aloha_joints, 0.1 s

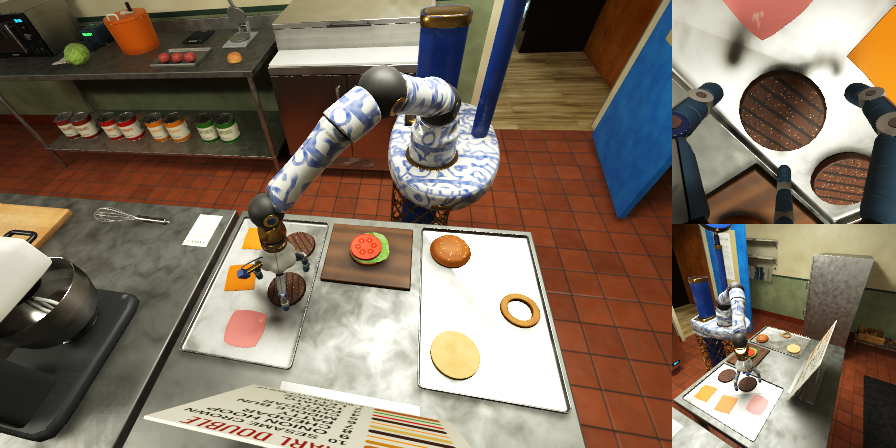R joints 24 54 -24 75 26 49 104, 535 -361 44, 10 -6 -99, -92 -38 -7, 126, tips 0 -71 147, 62 36 146, -61 36 147. Torso joints 578. Base. Camera 912 -71 755, -62 -20 -75, -19 98 -10
[0.415, 0.944, -0.411, 1.311, 0.460, 0.862, 1.817, 0.89, 0.000, -0.071, 0.147, 0.062, 0.036, 0.146, -0.061, 0.036, 0.147, 0.578, 0.000, 0.000, 0.000]

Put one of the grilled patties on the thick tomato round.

[0.430, 1.019, -0.412, 1.198, 0.445, 0.970, 1.842, 0.89, 0.000, -0.072, 0.147, 0.062, 0.036, 0.147, -0.062, 0.036, 0.147, 0.578, 0.000, 0.000, 0.000]
